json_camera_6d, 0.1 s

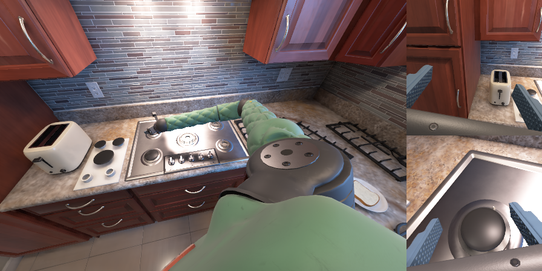R -374 -49 986, -63 6 77, 63 -54 56, 93. L -758 194 -29, -39 -59 71, 90 -6 44, 110. Base. Head -47 44. Camera 702, 1 -72 -69
{"right": {"position": [-0.374, -0.049, 0.986], "rotation": [-0.450, -0.842, -0.297, 0.631, -0.535, 0.562], "gripper": 0.093}, "left": {"position": [-0.758, 0.194, -0.029], "rotation": [0.215, -0.808, -0.548, 0.897, -0.059, 0.438], "gripper": 0.110}, "base": [0.000, 0.000, 0.000], "head": [-0.814, 0.760]}

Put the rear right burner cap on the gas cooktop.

{"right": {"position": [-0.404, -0.058, 0.948], "rotation": [-0.453, -0.839, -0.300, 0.624, -0.539, 0.565], "gripper": 0.098}, "left": {"position": [-0.758, 0.194, -0.029], "rotation": [0.216, -0.808, -0.548, 0.897, -0.058, 0.439], "gripper": 0.110}, "base": [0.000, 0.000, 0.000], "head": [-0.814, 0.760]}
